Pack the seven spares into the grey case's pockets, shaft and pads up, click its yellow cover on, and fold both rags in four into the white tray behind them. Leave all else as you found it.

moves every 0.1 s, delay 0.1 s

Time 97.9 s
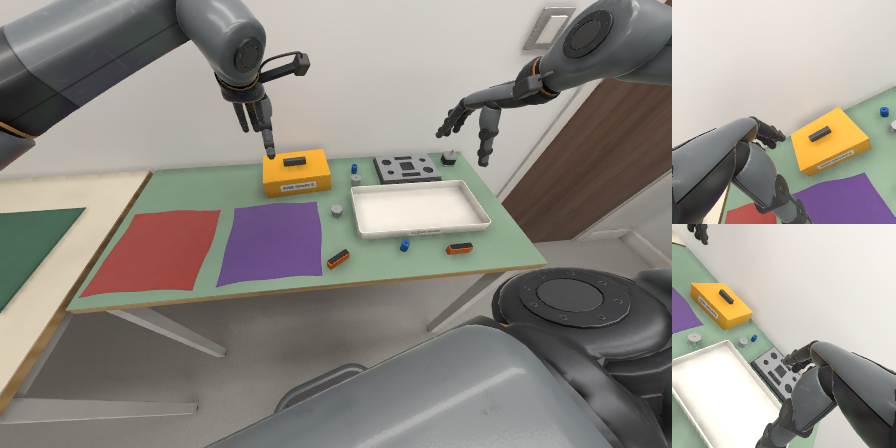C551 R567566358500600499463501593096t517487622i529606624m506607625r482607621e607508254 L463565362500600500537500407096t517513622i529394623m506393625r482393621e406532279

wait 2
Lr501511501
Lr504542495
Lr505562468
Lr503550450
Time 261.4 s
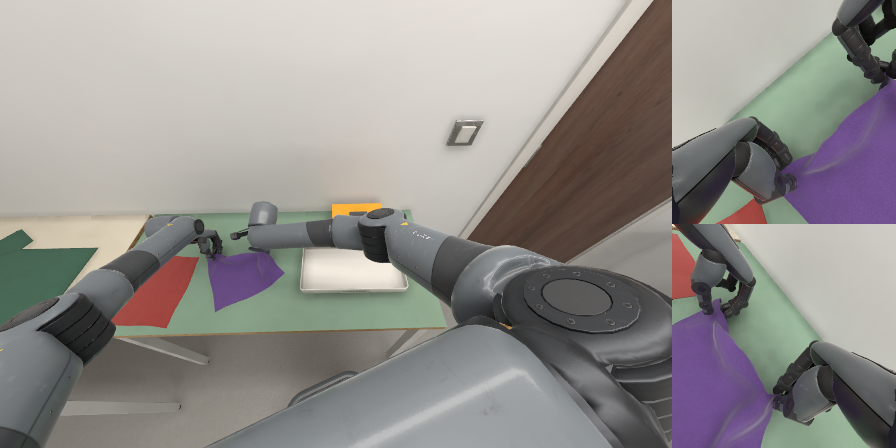C551 R436671361504597475455524586000t517535623i524550625m506546624r486543556e524589316 L391675359503597476494476403019t517471624i525435625m506435625r487459565e405584269

L501480488504492502500i500501500m500501500e463489469
L504487479506488502500t500502500i500498500m500498500e463491461
L506496474507486502500
L508500475508486502500
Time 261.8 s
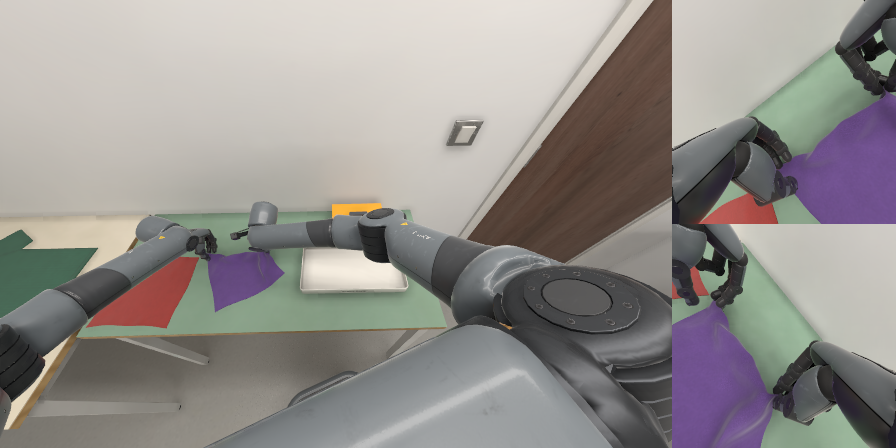C551 R436671361504597475455524586000t517535623i524550625m506546624r486543556e524589317 L391668353503598483508483402022t517472624i525434625m506434625r487460566e392580257

R501500500 L509502476508486502500t500501500m500499500
L509502477508486502500
R501500500 L508504479507488502500
L506506481506489502500
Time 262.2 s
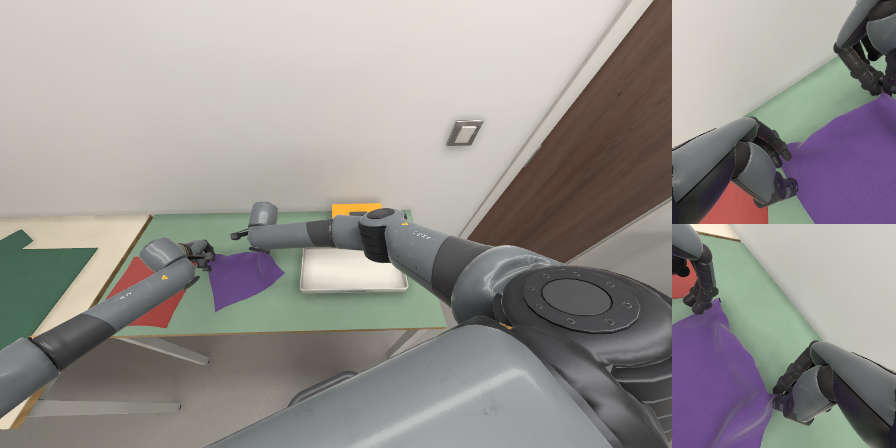C551 R436671361504597475455524586000t517535623i524550625m506546624r486543556e524589316 L395668344502600495528495404024t517474623i525433625m506433625r487460566e386584241

L504510487505492501500
L502513492503495500500
L500510496
hold
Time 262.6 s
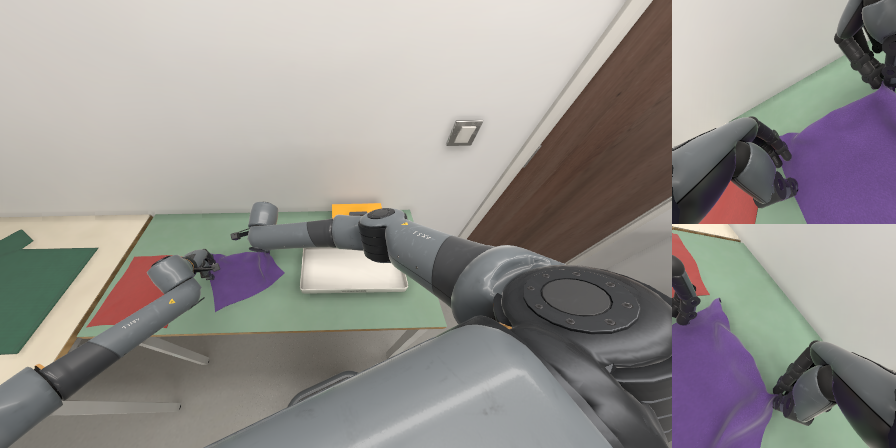C551 R436671361504597475455524586000t517535623i524550625m506546624r486543556e524589317 L396672339501600501538500408024t517474623i525433625m506433625r487460566e387590233

hold
hold
L500509502
L500518504
L500519502
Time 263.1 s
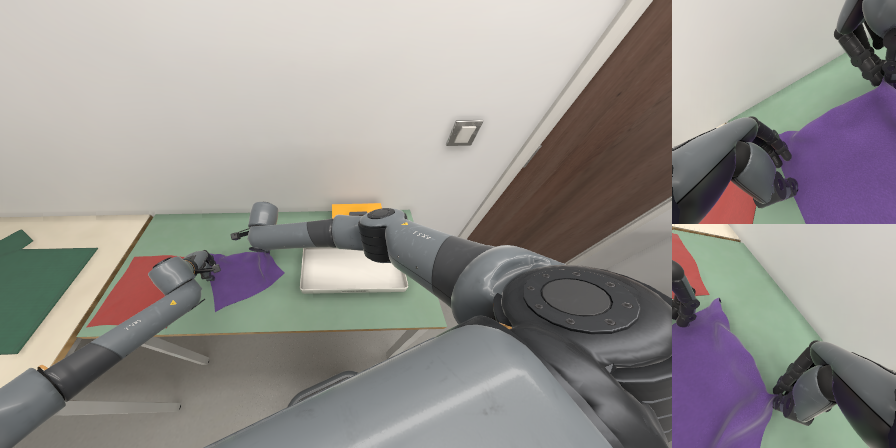C551 R436671361504597475455524586000t517535623i524550625m506546624r486543556e524589317 L396674339501600501538501408024t517474623i525433625m506433625r487460566e388591234

L500514500
L500510500e502502504
L500507499e501501503
L500505499
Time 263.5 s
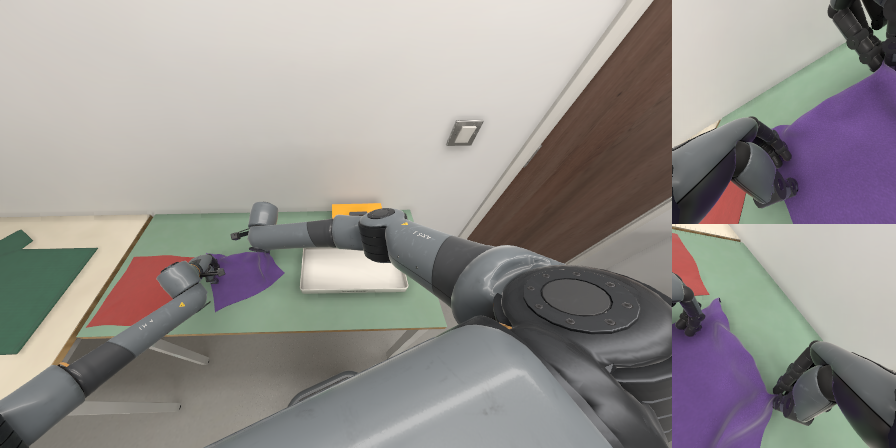C551 R436671361504597475455524586000t517535623i524550625m506546624r486543556e525589316 L396680340501600501538500408024t517474623i525433625m506433625r487460566e390594235

L500506499
hold
L500506499499500500500i500499500
hold
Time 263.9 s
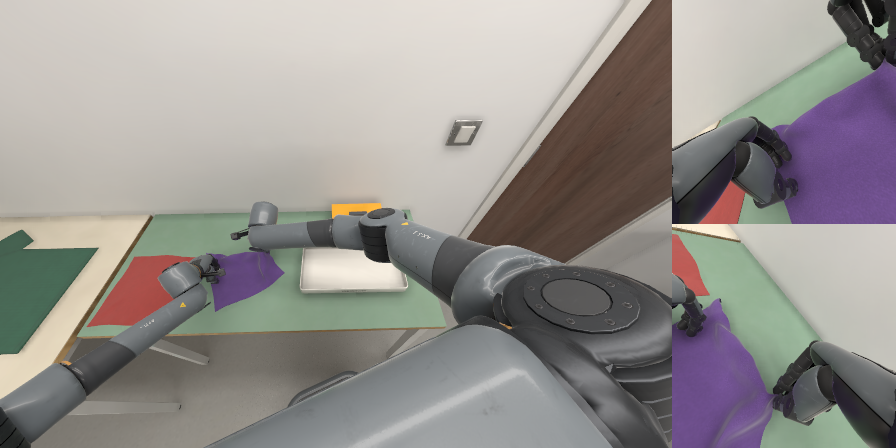C551 R436671361504597475455524586000t517535623i524550625m506546624r486543556e524589317 L396680340501600501538501408024t517474623i525433624m506433624r487460566e390594236

Lm500499501
L500506499t500498500i500501500m500502500
L500505499t500496500i500504500m500504500
L500504499m500504500
Lt501495500i500504500m500504500
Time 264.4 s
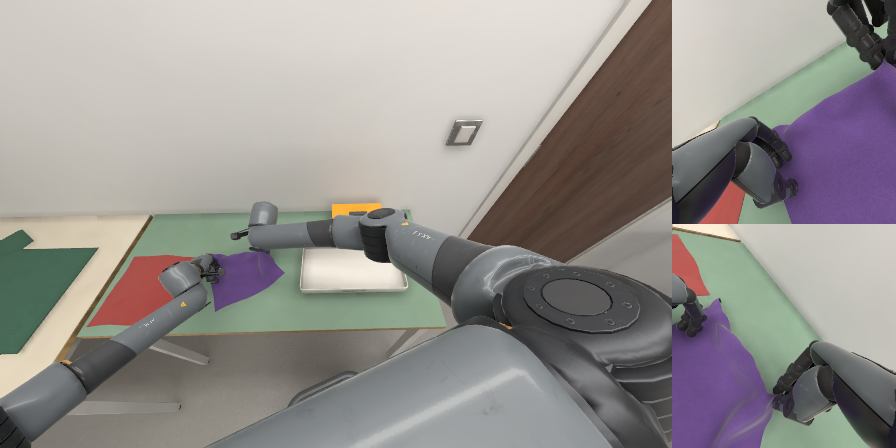C551 R436671361504597475455524586000t517535623i524550625m506546624r486543556e524589317 L396680340501600501538501408022t516473623i525434624m506435624r487460566e390594237

Lt501495500i500504500m500504500
Li500504500m500504500
L499504499t501503500i500495500m500494500
L499500499t501507500i501490500m500489500
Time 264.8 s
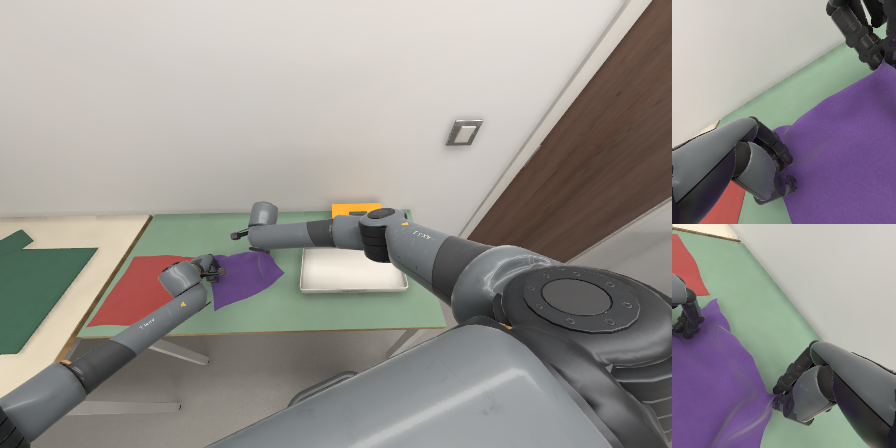C551 R436671361504597475455524586000t517535623i524550625m506546624r486543556e524589317 L396680340501600501538500407013t516470624i525439624m506440624r487460566e390594236

L499496499t501508500i501489500m500488500
R499500500 L499495500t500507500m500495501
L500495500t500502500i500499500m500500501
Lt500499500i500502500m500502500
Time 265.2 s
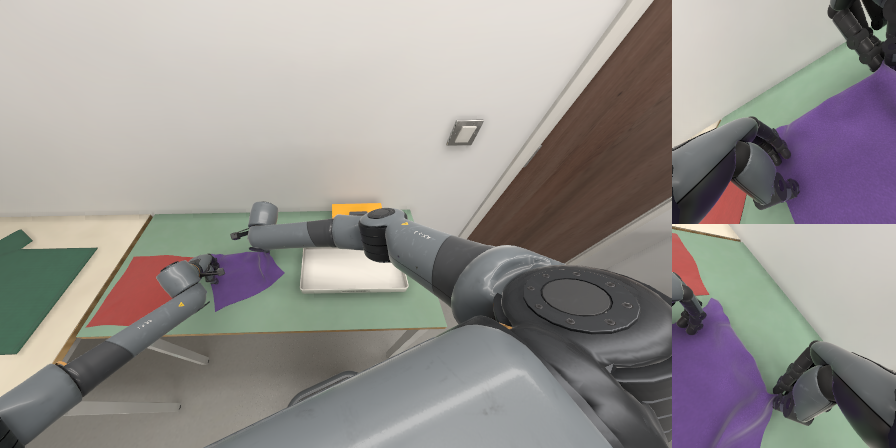C551 R436671361504597475455524586000t517535623i524550625m506546624r486543556e525589316 L396680339501600500538500408030t517476624i526429624m506429624r487460566e390593235

L500500500
L500506500
L500510500t500497500i500501500m500503500
L500507500t500495500i500504500m500505500
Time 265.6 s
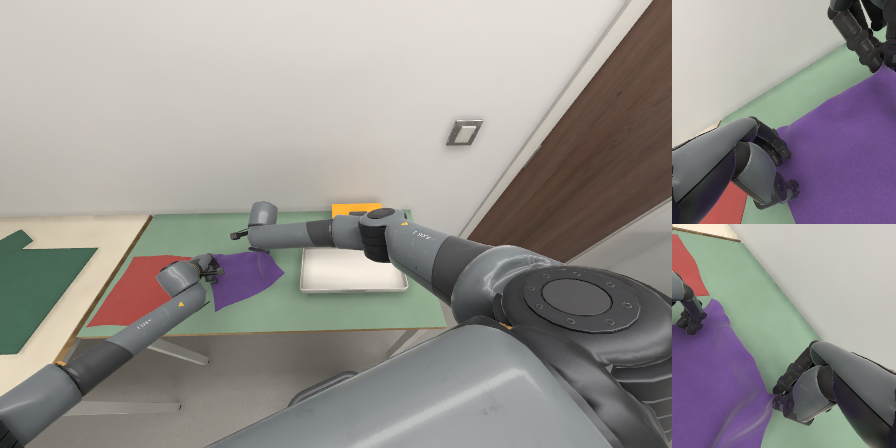C551 R436671361504597475455524586000t517535623i524550625m506546624r486543556e524589317 L396680340501600501538500408029t517476624i526430624m506430624r487460566e390594235

L500506499t500495500
L500505499t500495500i500504500m500504500
Lt500495500i500504500m500504500
L499504500t501495499i500504500m500504500
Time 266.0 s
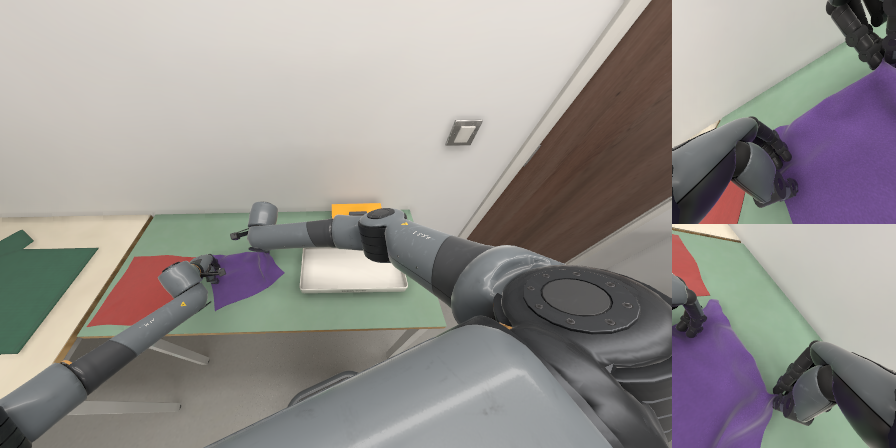C551 R436671361504597475455524586000t517535623i524550625m506546624r486543556e524589317 L396680340501600501538500407022t516473624i525434624m506436624r487460566e390594237

Lt501494499i500504500m500504500
R500500501 Lt501494499i500504500m500504500
R501500501 Lt500496500i500504500m500504500
R500500500 Li500504500m500504500
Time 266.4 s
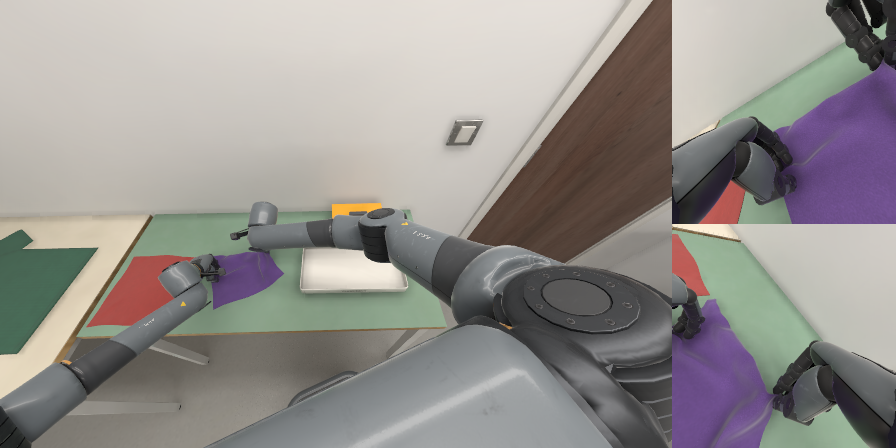C551 R436671361504597475455524586000t517535623i524550625m506546624r486543556e524589317 L396680340501600501538500407012t517468623i525439624m506441624r487460566e391594236

Lt500497500i500504500m500504500
L499504498t500497500i500504500m500504500
Lt500496500i500504500m500504500
Lt500496500i500504500m500504500
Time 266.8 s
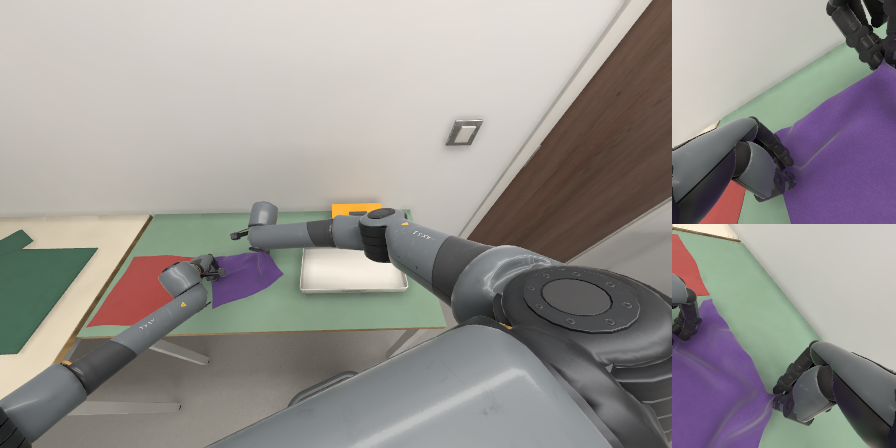C551 R436671361504597475455524586000t517535623i524550625m506546624r486543556e524589317 L396680340501600501538501407004t517465623i524444624m506446624r487460566e391594236

Lt500495500i500504500m500504500
Lt500495500i500505500m500505500
Lt500499500i499506500
Lt501491497i500504498m500503498
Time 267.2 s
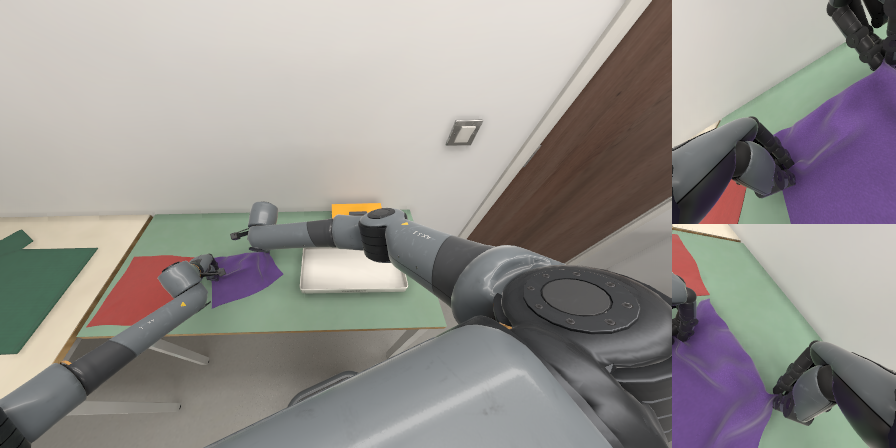C551 R436671361504597475455524586000t517535623i524550625m506546624r486543556e524589317 L396680340501600501538501407000t516464624i524447625m506449625r487460566e390594236

Lt502479493i499510496m500509495r500500498
Lt504468487i499514494m500514492r500500497
Lt505465485i499515493m500516491r500500497
Lr500500497
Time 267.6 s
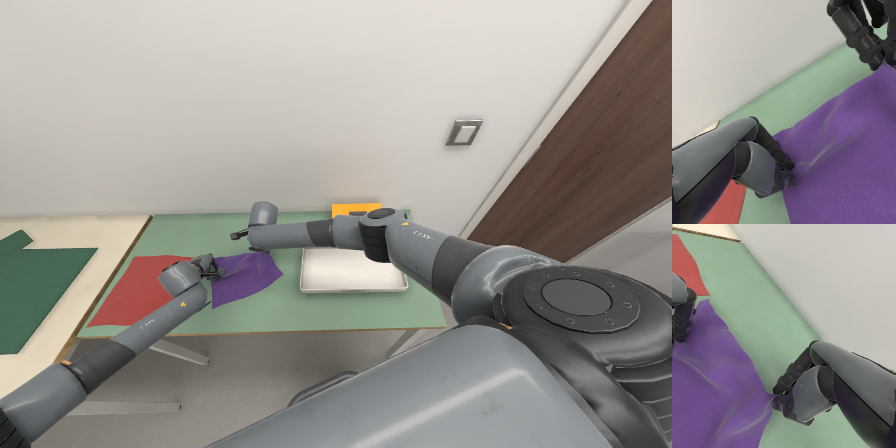C551 R436671361504597475455524586000t517535623i524550625m506546624r486543556e524589317 L396680340501600501538501407000t516465624i524450625m506450625r487460565e390594236

Lr500500497
Lt505465484i499515493r500500497
Lr500500497
R499498501 L499500498
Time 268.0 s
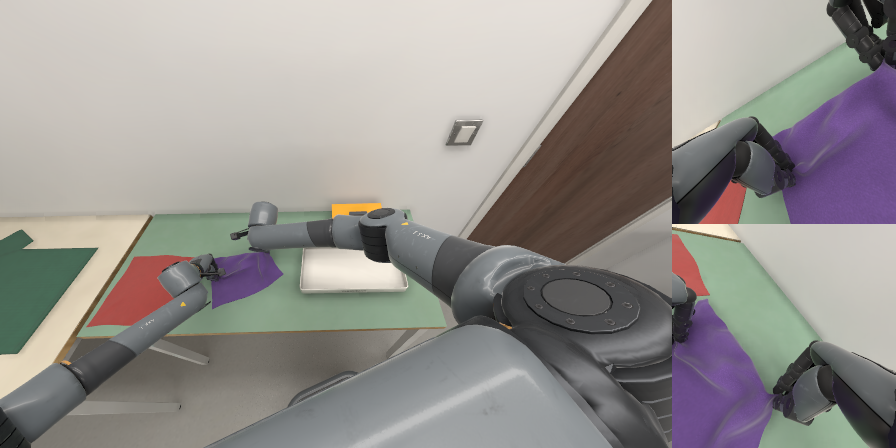C551 R436671361504597475455524586000t517535623i524550625m506546624r486543556e524589317 L396680340501600501538501407000t516465625i524450625m506450625r487460561e390594236

R500490500503498501500 L499489498r500499498
R501481500506496501500 L499474499500501500500r500499498
R502473499508495501500e520491512 L500460500
R502468499509494502500e521489513 L500454499500502500500r500499499e482473495
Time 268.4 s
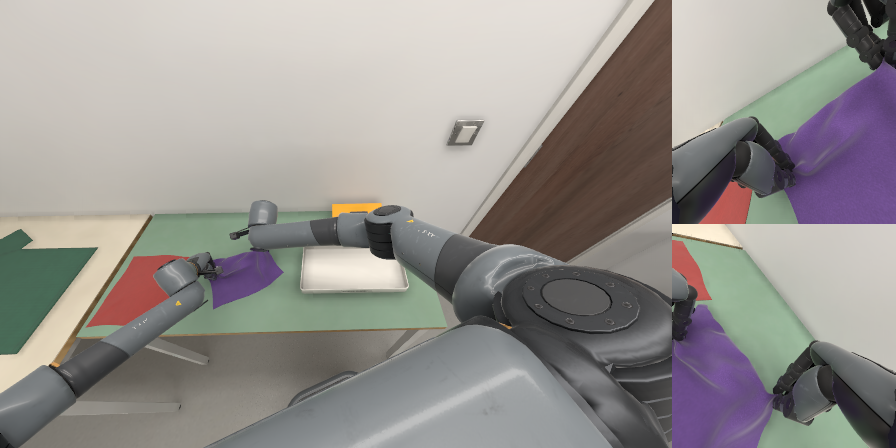C551 R437667361504598479453520586000t517535623i524550625m506546624r486543556e529588318 L396675339501600501537500407000t516465625i524451624m506450625r487459558e388591234

R504468499509494502500e522490511 L500452500e483471496
R507469500509496502500 L501453505499504500500r500499499
R511473501508502501500 L504459514499509500500
R516479502505508500500 L507468522500513499500
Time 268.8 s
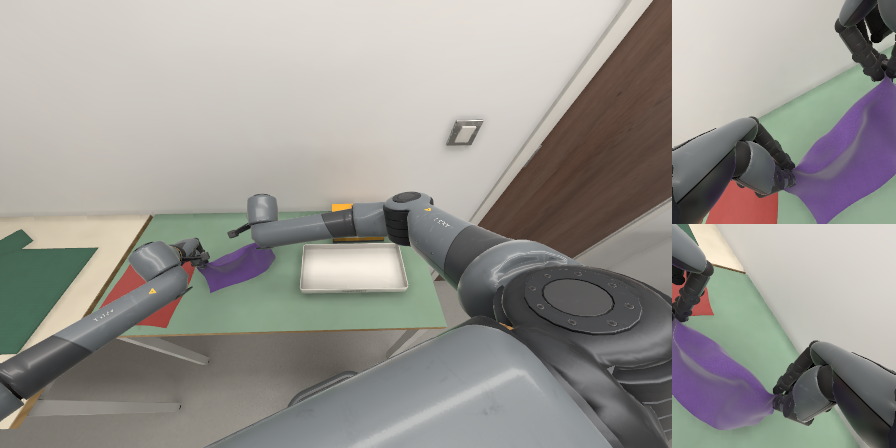C551 R438653361501600494446506584000t517535623i524550625m506546624r486543556e538584324 L396655340501600501534501406000t516465625i524451624m506450625r487458557e381580232

R519488504503512500500 L509482527500516499500
R519494504501515500500 L510492529499516500500
R516497503500515500500 L509496528499515500500
R513499502500513499500 L508497524500513500500
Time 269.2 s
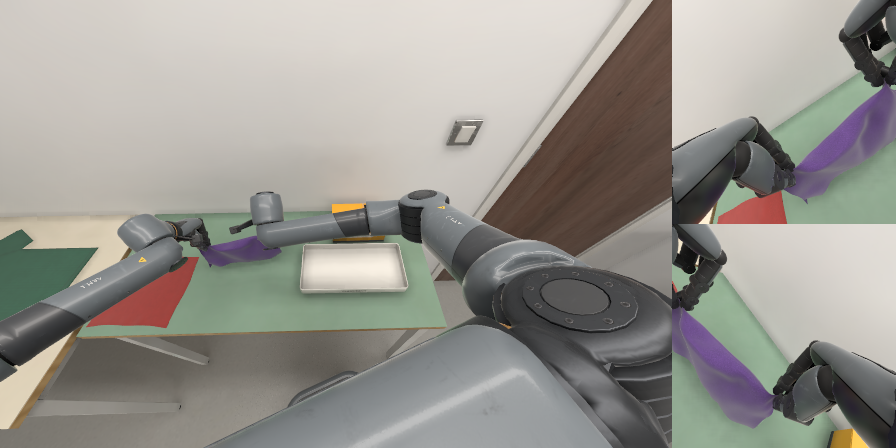C551 R445646363500600499460501592000t517535623i524550625m506546624r486543556e544584324 L399645351501600500513500401000t516465625i524451624m506450625r486457556e381574241

R510499501500510499500 L507498517501510500500
R506498500500506500500 L505498511501506500500
Re501497502 Lt505464484
hold
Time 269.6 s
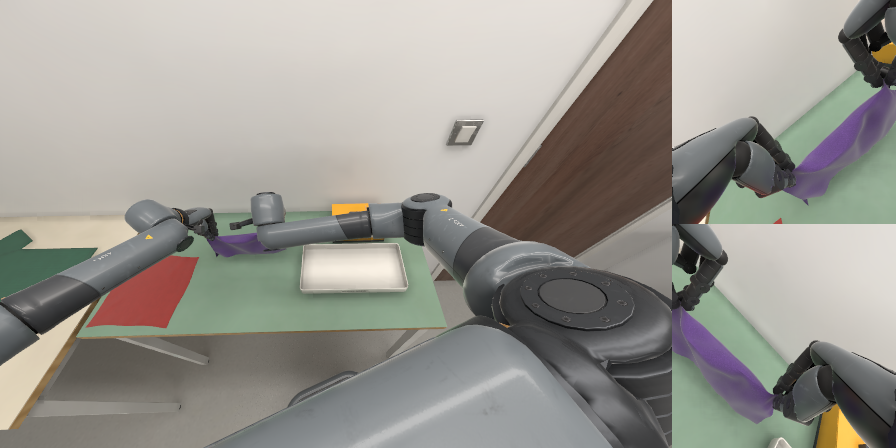C551 R450645363500600499475501597000t517535623i524550625m506546624r486543556e546586324 L402644359501600501497501400000t516465625i524451624m506450625r486457556e384573249

hold
hold
hold
hold
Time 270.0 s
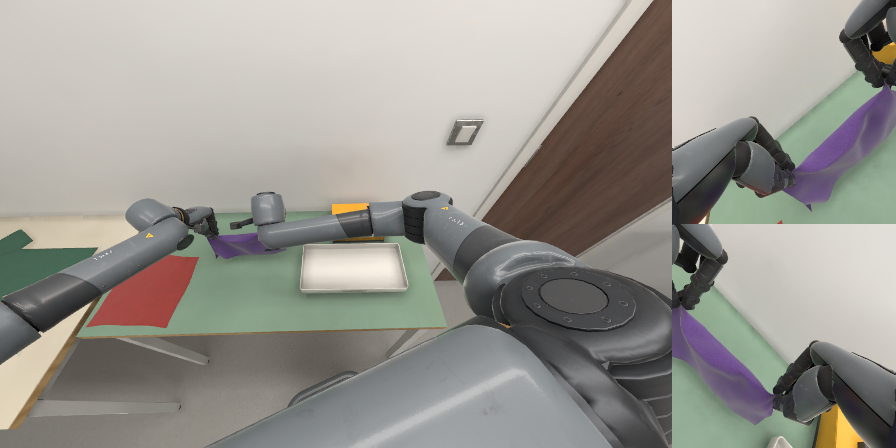C551 R450645363501600499475501597000t517535623i524550625m506546624r486543556e546585324 L402644359501600501497501400000t516465625i524451624m506450625r486457556e384573249

hold
hold
hold
hold
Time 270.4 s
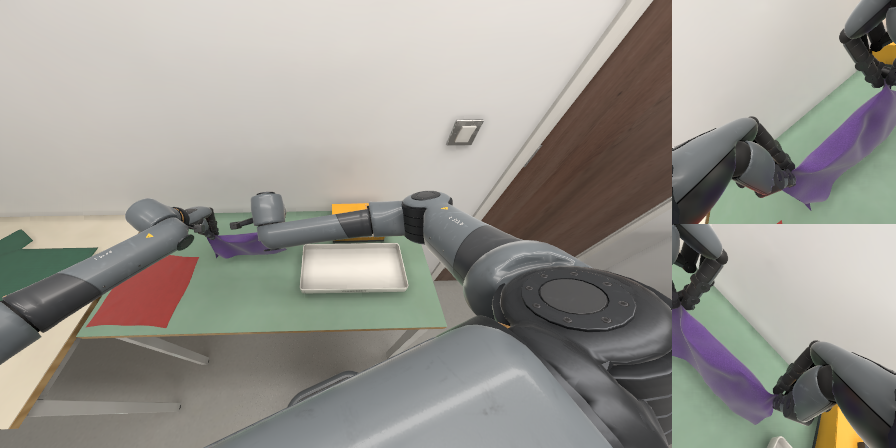C551 R450645363501600499475501597000t517535623i524550625m506546624r486543556e546585324 L402644359501600501497501400000t516465625i524451624m506450625r486457556e384573249

hold
hold
hold
hold
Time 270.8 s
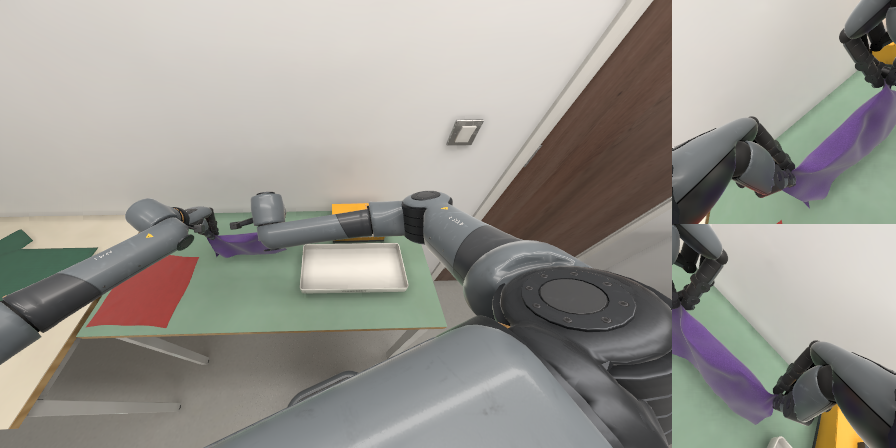C551 R450645363501600499475501597000t517535623i524550625m506546624r486543556e546585324 L402644359501600501497501400000t516465625i524451624m506450625r486457556e384573249

hold
hold
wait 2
R501501500 L500501499
R501510496 L500510496e500501499
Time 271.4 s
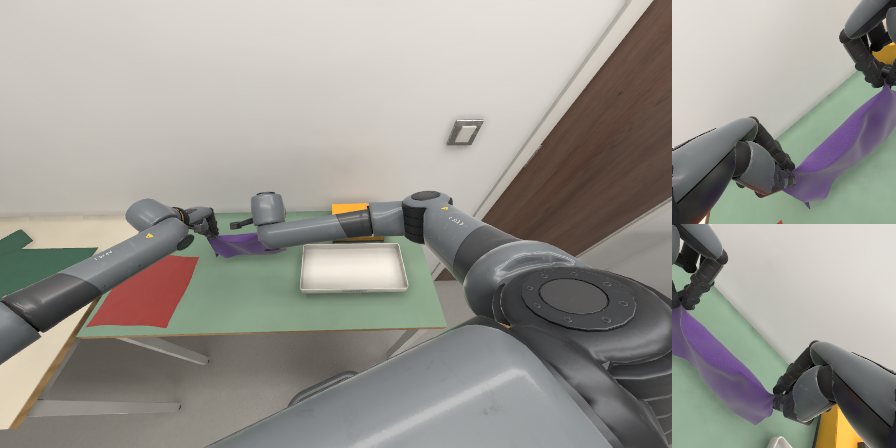C551 R450645363501600499475501597000t517535623i524550625m506546624r486543556e546585324 L402644359501600501497501400000t516465625i524451624m506450625r486457556e384573249

R502520490 L501520490
R503527480 L501527480
R504529471 L502529470
R504526462501500500500 L503526462501500500500
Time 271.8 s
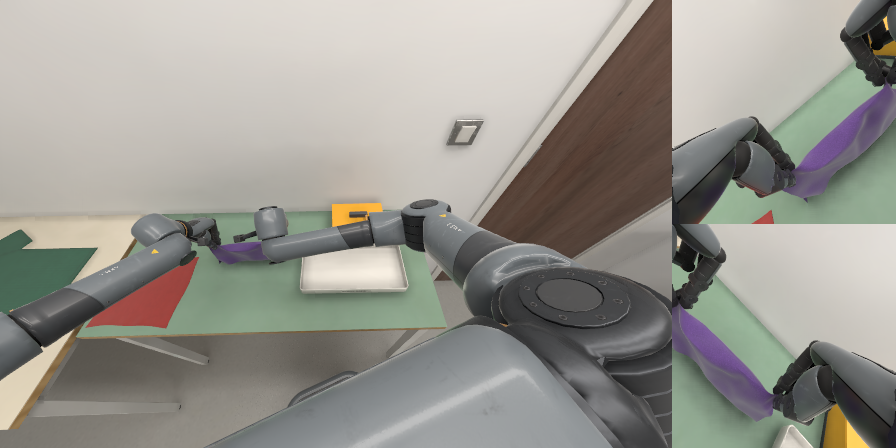C551 R451653359501600499475501597000t517535623i524550625m506546624r486543556e546588322 L403652355501600501497501400000t516465625i524451624m506450625r486457556e384576246

R505521458503500500500e505515489 L504521459503500500500
R505521460506500501500e504515489 L504521461506500501500
R504522467509500501500e501516487 L504523467510500501500
R503523473511500501500e497516486 L504523473511500501500
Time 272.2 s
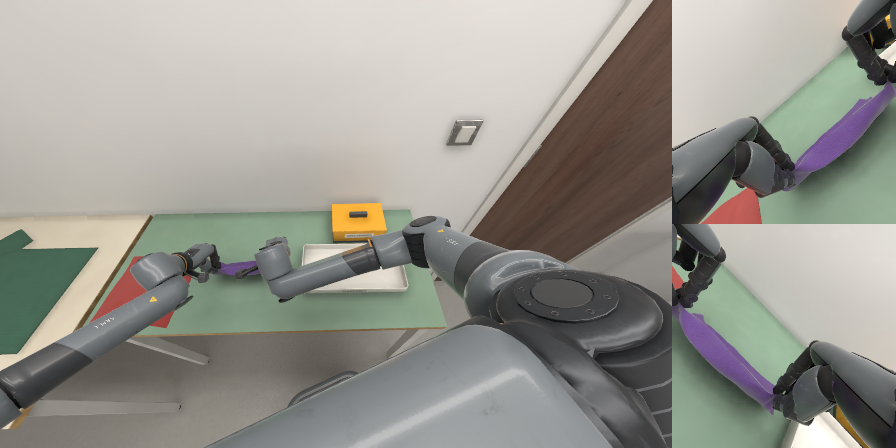C551 R453664341500600505475495597000t517535623i524550625m506546624r486543556e548596317 L404663337500600507497507400000t516465625i524451624m506450625r486457556e382582231

R503523475512500501500e495516485 L503523476512500501500
R503522476512500502500e494515485 L503522477513500501500
R503520476512500502500 L503521476512500501500
R503516475511500501500 L503517474511500501500
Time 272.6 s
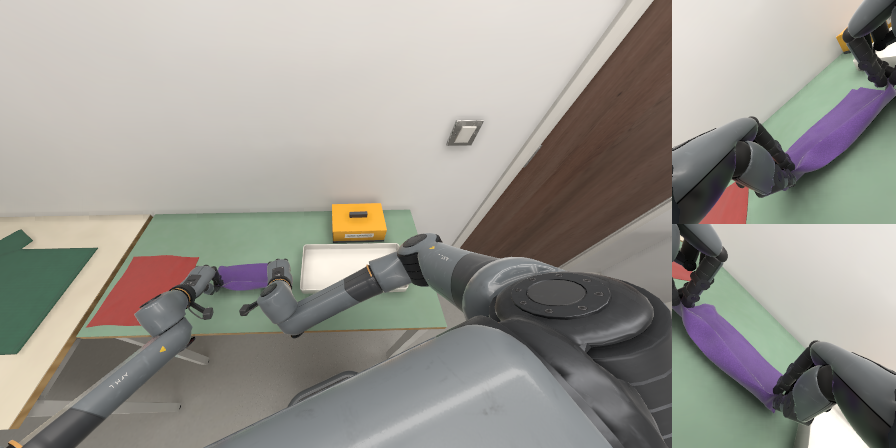C551 R455674330497597523475477594000t517535623i524550625m506546623r486543556e547603311 L406673327498597525497525403000t516465625i524451624m506450625r486457556e390596212

R503512475509500501500 L502513474510500501500
R503507478507500501500 L501509477508500502500
R502505483506500501500 L500506482506499501500
R501503491 L500503491
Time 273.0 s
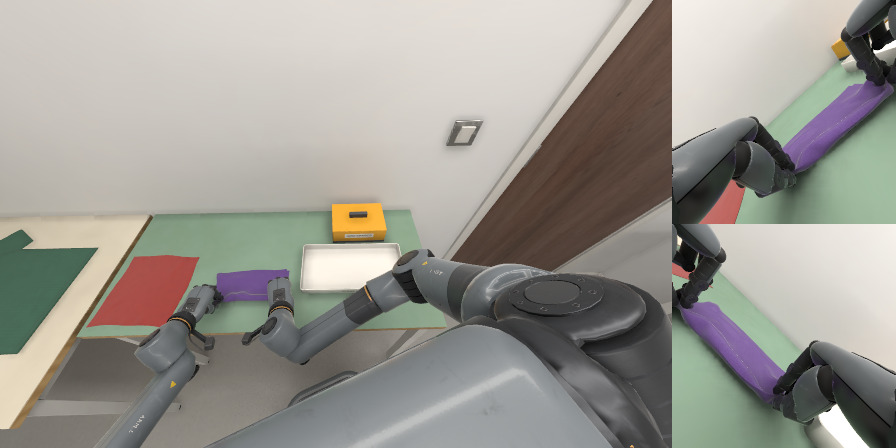C551 R456678321496593536476464590000t517535623i524550625m506546623r486543556e545608304 L406677317496593537496537407000t516465625i524451624m506450625r486457556e405608196

R500501497 L500501498501500500500
hold
R501500501
R500500500
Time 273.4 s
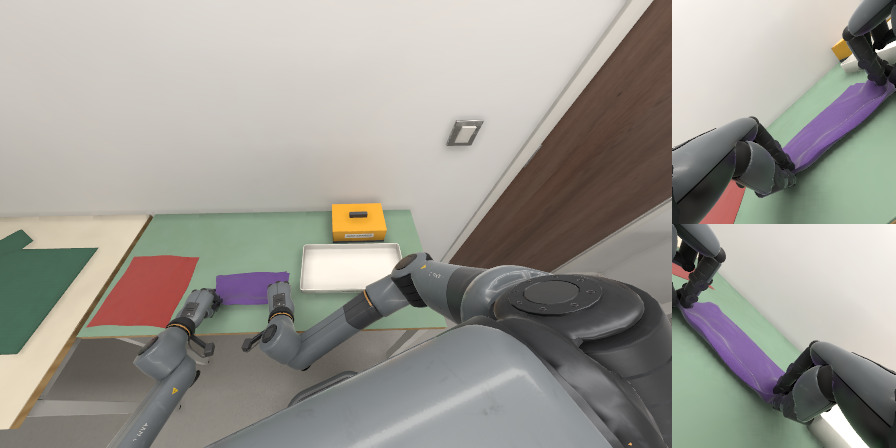C551 R456679319495593537476463590000t517535623i524550625m506546623r486543556e544609303 L406678315496592539497539408000t516465625i524451624m506450625r486457556e409610193

hold
hold
hold
R501499499t504527488i499484492m500490493r500500501 L500500499t505466485i499513494m500514491
R501499498t502517494i500494497m500499497r500499504 L500499498t503478492i500504498m500505496r500501503
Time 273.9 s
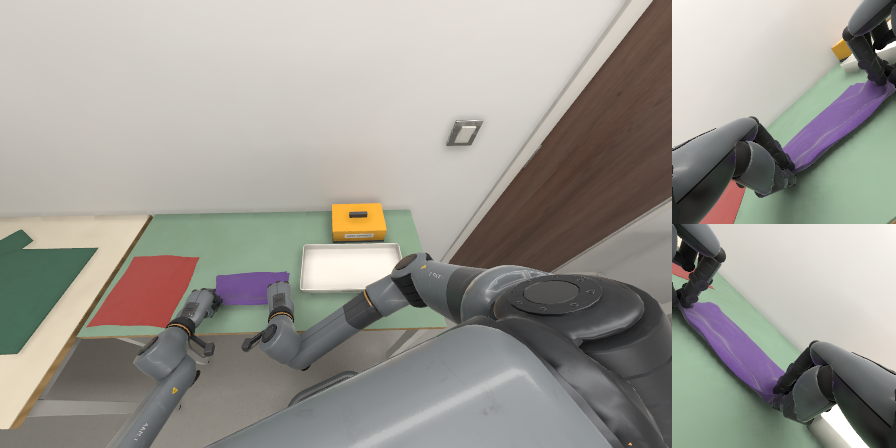C551 R456679319495593537476463590000t517535623i524550625m506546623r486543556e544609303 L406678315496592539497539408000t516465625i524451624m506450625r486457556e409610193

R501499498t501502499i501507500m500512501r500498508e498499502 L500498497t501496498i501491500m500492499r500503507
R500498498t500493501i501513500m500515501r500500507 L501498497t501506499i501486501m500485500r500503507
R500496498t500491501i501512500m500516502r500500506 L500498498t500509499i501486500m500486500r500501506
R500495498i501509500m500510501r500499504 L500496499i501492499m500492500r500499504
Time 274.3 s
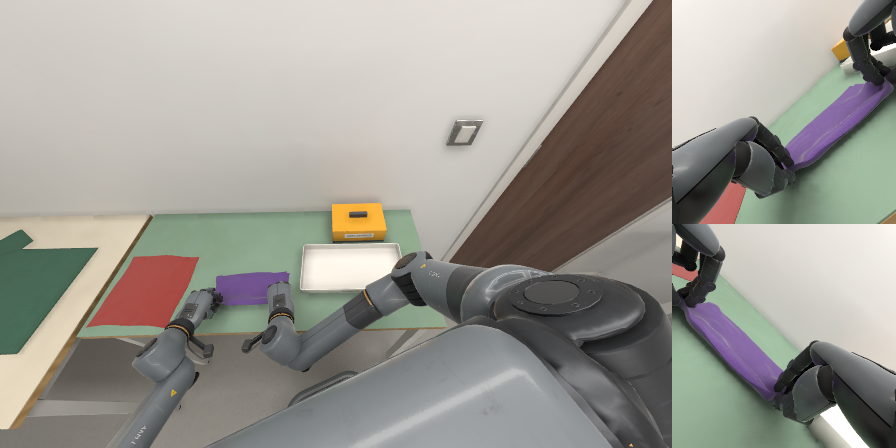C551 R456678319495593537476463590004t517536623i524557625m506556624r487541563e544609303 L406677314496592539497539408004t517463623i524443625m506443624r487460562e409609192

R500492499496500499500t500497500i500503500m500503500 L500491500496500500500t500503500i500498499m500498500
R500487501492500499500 L501486502492500499500
R499480504487500498500 L499479504488500498500m500501500
R499476507484500498500e511488515 L499475504484501498500
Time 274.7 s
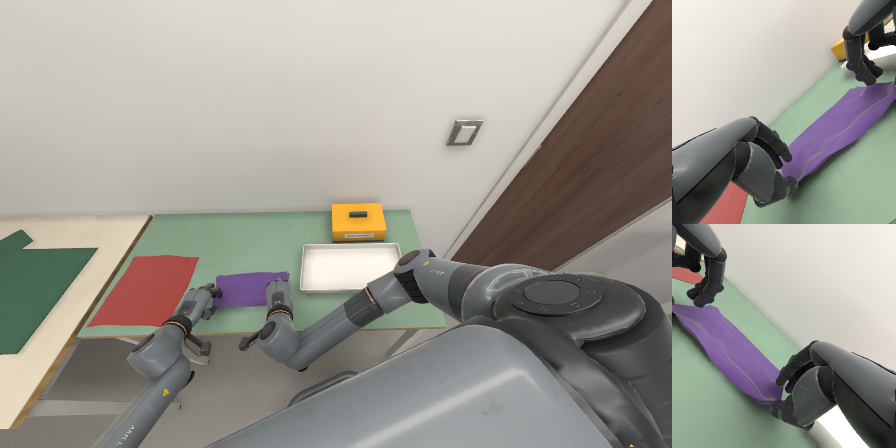C551 R456675318496595532476469592020t517529623i525565625m506565624r487540567e546608305 L406673314497594534497534406020t517471623i525435624m506435624r487459566e401603194

R498478508486495497500 L499479502484505500500
R497484509489489497500t500497500i500503500m500503500 L500485499487510501500t500503500i500497500m500497500
R496492510493485497500 L502491497492515501500
R495497509496483498500 L503497496496517501500
